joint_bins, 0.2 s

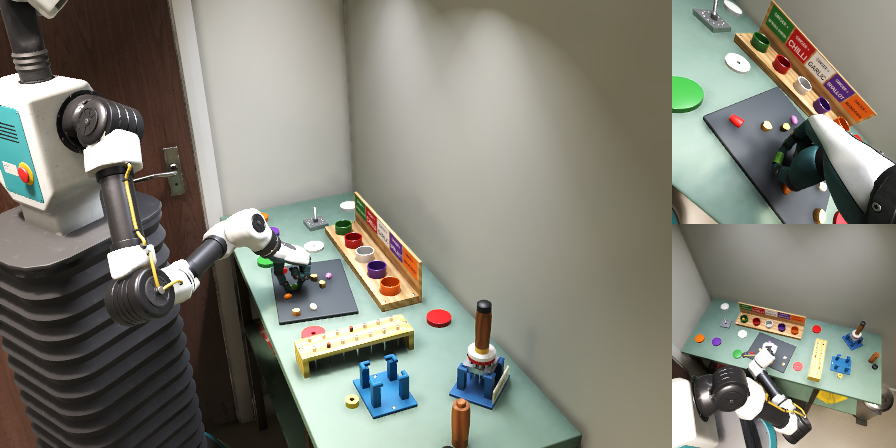R joints -31 29 124 -2 -62 48, 296 -358 25, 0 0 -100, 91 -42 0, 6, tips 15 31 124, 16 60 125, 7 44 69, -10 40 61, -21 40 55. Torso joints 443. Base. Camera -712 -1261 873, 71 54 -46, 58 -81 -6

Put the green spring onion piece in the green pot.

128 129 130 129 126 129 0 128 128 128 128 128 128 128 128 126 128 129 126 128 128 127 128 128 128 128
